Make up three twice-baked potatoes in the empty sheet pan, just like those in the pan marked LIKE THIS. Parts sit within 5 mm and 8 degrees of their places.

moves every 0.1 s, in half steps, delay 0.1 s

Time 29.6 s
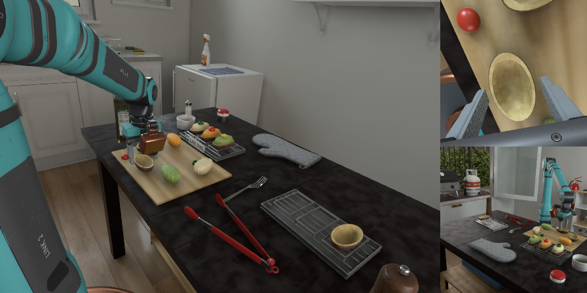C526 R445613436500600500581500559069

hold
R500502497500500500497
hold
R498498499500500500497
hold
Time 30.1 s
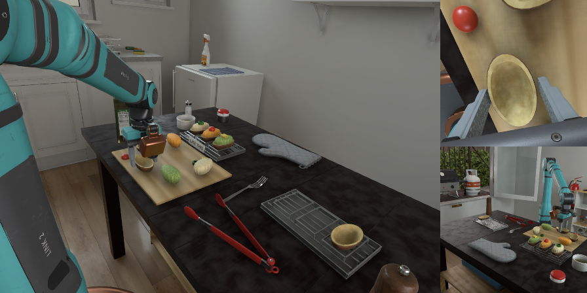C526 R445614436500600500581500559061

R498496499500500500497
hold
R500498497500500500497
hold
R500492497
R500480497
R504458495
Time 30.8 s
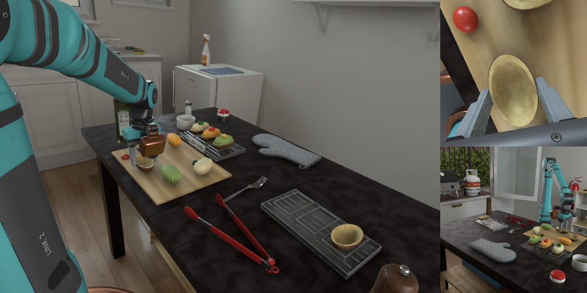C526 R445614436500600500581500559057

R510432493500496500500
R533418485500488500500
R566420471500476500500
R597438455501468498500
R616462447501460498500
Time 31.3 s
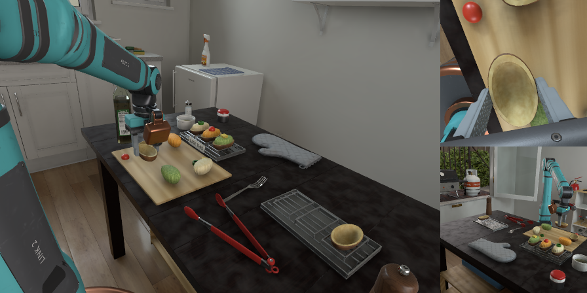C526 R452600433499600500576501565057

R622480443501458499500
R625492442500456500500
R627498442499456498500
R627500442499456498500
R628500443501456497500
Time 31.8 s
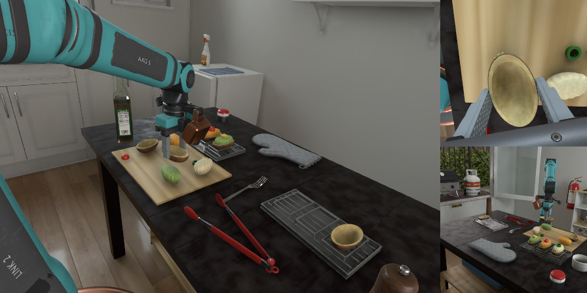C526 R478597422499600500552500585057

R628498442501456497500
R628498443501454497500
R628500442499454498500
R629500443499454498500
R628500443500456498500
